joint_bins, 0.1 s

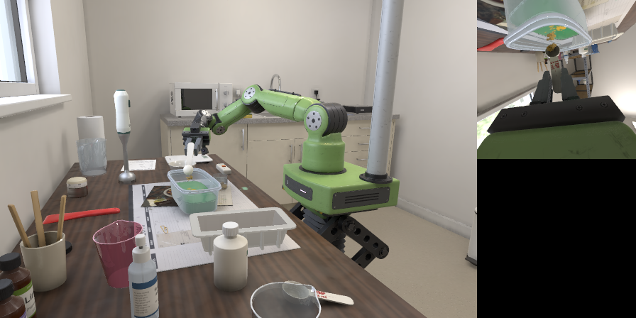R joints 72 75 34 68 -68 64 -59, 414 -187 157, 36 86 -37, -92 39 1, 21. Torso joints 173. Camera 603 873 367, -31 -93 -22, -95 32 1

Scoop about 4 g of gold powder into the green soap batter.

131 140 141 121 129 138 132 31 128
